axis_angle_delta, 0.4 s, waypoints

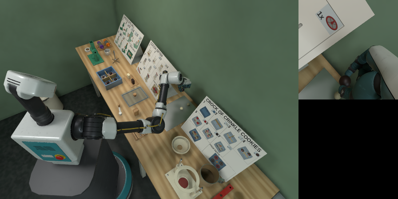R 481 -659 151, -6 -10 -99, 75 -67 3, 9, tips 15 31 124, 15 66 125, 6 44 67, -10 41 60, -21 40 54. Base. Camera -317 -453 1072, 60 3 -80, 5 -100 0

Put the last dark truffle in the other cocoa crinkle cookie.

position: -2.5 8.6 5.0; rotation: 0.02 0.04 -1.00 7.5; gripper: 0.0; thumb: 0.1 0.5 -0.2; index: 0.1 -0.6 -0.2; middle: 0.0 0.0 0.0; ring: 0.0 -0.1 0.1; little: 0.0 0.0 0.0
base: 0.0 0.0 0.0
